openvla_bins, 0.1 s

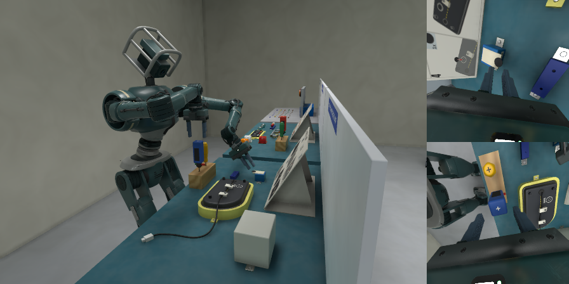R -78 -34 1218, 4 97 24, 93 5 -35, 65. L 194 124 1327, 56 83 0, -75 51 43, 19. Base. Camera 524, -4 -97 -25

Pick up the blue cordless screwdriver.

128 128 128 128 128 128 150 128 128 128 128 128 128 44 128 128 128
